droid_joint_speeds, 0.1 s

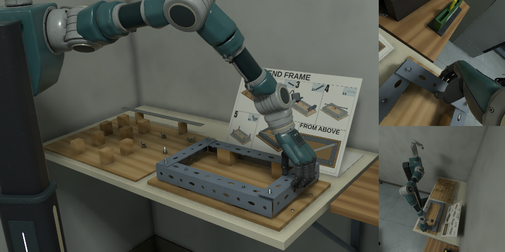R joints 61 119 -123 84 -95 28 -82, 18 -705 68, 21 20 -96, -48 -83 -28, 33, tips 15 21 125, 20 68 126, 3 69 126, -12 68 122, -27 63 109. Torso joints 804. Base. Camera -1122 -646 633, 92 17 -34, 15 -99 -7

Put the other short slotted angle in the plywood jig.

[0.03, -0.06, -0.07, -0.05, 0.02, -0.05, 0.01, 0.81, 0.000, 0.000, 0.000, 0.000, 0.000, 0.000, 0.000, 0.000, 0.000, 0.000, 0.000, 0.000, 0.000, 0.000, 0.000, 0.000, 0.000, 0.000, 0.00]
